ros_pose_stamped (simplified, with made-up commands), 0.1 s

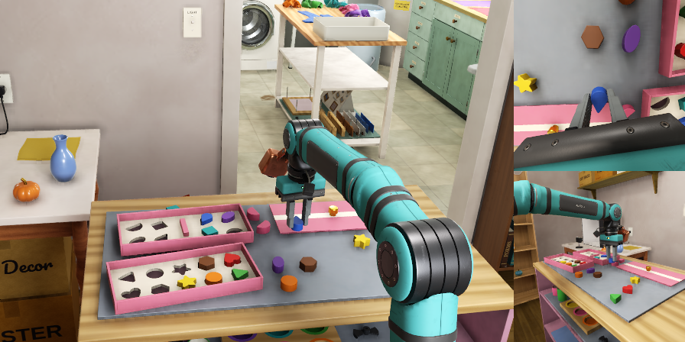R 746 152 82, 0 0 -100, -31 95 0, 28. Base. Camera -559 338 852, 90 -6 -44, -4 -100 4
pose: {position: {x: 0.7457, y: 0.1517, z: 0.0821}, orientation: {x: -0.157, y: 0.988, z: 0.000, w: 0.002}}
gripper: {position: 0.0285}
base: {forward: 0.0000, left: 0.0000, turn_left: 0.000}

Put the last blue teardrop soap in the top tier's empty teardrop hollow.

pose: {position: {x: 0.7443, y: 0.2141, z: 0.0941}, orientation: {x: -0.120, y: 0.993, z: -0.001, w: 0.002}}
gripper: {position: 0.0206}
base: {forward: -0.0002, left: -0.0001, turn_left: 0.000}
